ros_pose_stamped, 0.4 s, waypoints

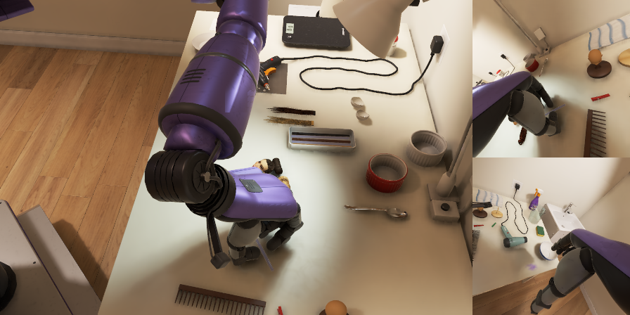R 657 86 1010, 0 0 -100, 100 0 0, 168, tips 26 -19 216, 37 182 218, 7 183 219, -22 184 213, -49 181 180. L 646 559 765, 0 0 -100, -16 -99 0, 3, tips 30 -61 195, 31 -104 198, 11 -76 130, -17 -70 115, -37 -69 104. Camera 1019 186 1614, -53 43 -73, 63 78 0
right_pose: {position: {x: 0.6574, y: 0.0862, z: 1.0105}, orientation: {x: -0.707, y: -0.707, z: 0.000, w: 0.000}}
right_gripper: {position: 0.1680}
right_thumb: {thumb_x: 0.0262, thumb_y: -0.0185, thumb_z: 0.2162}
right_index: {index_x: 0.0369, index_y: 0.1824, index_z: 0.2183}
right_middle: {middle_x: 0.0069, middle_y: 0.1831, middle_z: 0.2193}
right_ring: {ring_x: -0.0219, ring_y: 0.1838, ring_z: 0.2128}
right_little: {little_x: -0.0491, little_y: 0.1808, little_z: 0.1800}
left_pose: {position: {x: 0.6461, y: 0.5595, z: 0.7650}, orientation: {x: 0.997, y: -0.078, z: -0.002, w: 0.002}}
left_gripper: {position: 0.0029}
left_thumb: {thumb_x: 0.0297, thumb_y: -0.0607, thumb_z: 0.1955}
left_index: {index_x: 0.0310, index_y: -0.1037, index_z: 0.1982}
left_middle: {middle_x: 0.0112, middle_y: -0.0760, middle_z: 0.1303}
left_ring: {ring_x: -0.0173, ring_y: -0.0703, ring_z: 0.1155}
left_little: {little_x: -0.0373, little_y: -0.0685, little_z: 0.1043}

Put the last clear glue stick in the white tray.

right_pose: {position: {x: 0.6571, y: 0.0862, z: 1.0108}, orientation: {x: -0.707, y: -0.707, z: 0.000, w: 0.000}}
right_index: {index_x: 0.0369, index_y: 0.1823, index_z: 0.2183}
right_ring: {ring_x: -0.0220, ring_y: 0.1838, ring_z: 0.2128}
right_little: {little_x: -0.0491, little_y: 0.1807, little_z: 0.1800}
left_pose: {position: {x: 0.6458, y: 0.5594, z: 0.7631}, orientation: {x: 0.997, y: -0.079, z: 0.000, w: 0.002}}
left_gripper: {position: 0.0000}
left_thumb: {thumb_x: 0.0297, thumb_y: -0.0657, thumb_z: 0.1955}
left_index: {index_x: 0.0311, index_y: -0.0995, index_z: 0.1979}
left_middle: {middle_x: 0.0111, middle_y: -0.0760, middle_z: 0.1304}
left_ring: {ring_x: -0.0173, ring_y: -0.0703, ring_z: 0.1156}
left_little: {little_x: -0.0368, little_y: -0.0687, little_z: 0.1038}
